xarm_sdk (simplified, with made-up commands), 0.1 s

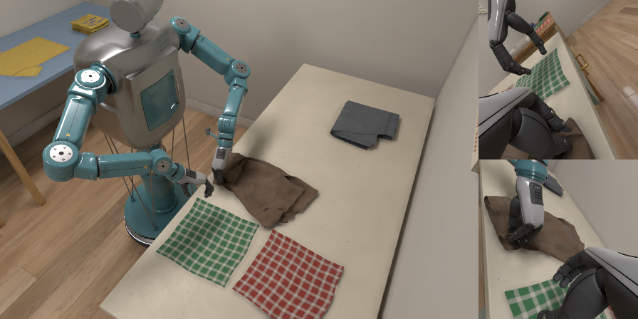R 455 -228 873, 0 0 -100, 79 61 0, 48, tips 15 15 124, 21 79 126, 4 78 125. L 445 -68 805, 0 0 -100, -30 95 0, 0, tips 14 -34 125, 22 -49 125, 4 -49 125. Base. Camera 985 -851 1852, -35 62 -71, 87 50 0
right.set_servo_cartesian([455.2, -228.0, 872.8, 180.0, 0.0, 127.8])
right.set_gripper_position(429)
right.move_thumb(15.3, 15.0, 124.1)
right.move_index(20.8, 78.5, 125.7)
right.move_middle(4.3, 78.4, 125.4)
left.set_servo_cartesian([444.7, -67.6, 804.9, -179.8, 0.0, -162.5])
left.set_gripper_position(0)
left.move_thumb(14.3, -34.4, 124.7)
left.move_index(21.5, -49.0, 125.2)
left.move_middle(3.5, -49.5, 124.7)
base.move(0.0, 0.0, 0.0)

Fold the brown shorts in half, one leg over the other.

right.set_servo_cartesian([455.0, -228.0, 872.8, 180.0, 0.0, 127.8])
right.set_gripper_position(431)
right.move_thumb(15.3, 15.4, 124.1)
right.move_index(20.8, 78.4, 125.7)
left.set_servo_cartesian([442.5, -69.3, 800.4, -179.8, -0.1, -162.6])
left.move_thumb(19.0, -68.2, 109.1)
left.move_index(18.2, -27.7, 114.1)
left.move_middle(4.7, -39.8, 120.1)
base.move(0.2, -0.2, 0.0)
